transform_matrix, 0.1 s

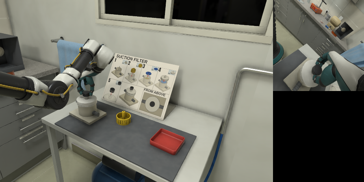R 573 -242 145, 0 0 -100, 16 99 0, 34, tips 14 22 124, 24 71 126, 5 71 126, -10 42 56, -22 42 51. Base. Camera -233 -650 568, 89 17 -42, 21 -98 4
matrix: -0.987 0.163 0.001 0.573 0.163 0.987 -0.004 -0.242 -0.002 -0.003 -1.000 0.145; gripper: 0.034; thumb: 0.014 0.022 0.124; index: 0.024 0.071 0.126; middle: 0.005 0.071 0.126; ring: -0.010 0.042 0.056; little: -0.022 0.042 0.051
base: 0.000 0.000 0.000

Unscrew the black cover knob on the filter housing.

matrix: -0.830 0.557 -0.001 0.572 0.557 0.830 -0.002 -0.242 0.000 -0.003 -1.000 0.144; gripper: 0.041; thumb: 0.014 0.018 0.124; index: 0.024 0.075 0.126; middle: 0.006 0.076 0.126; ring: -0.010 0.041 0.060; little: -0.022 0.041 0.054
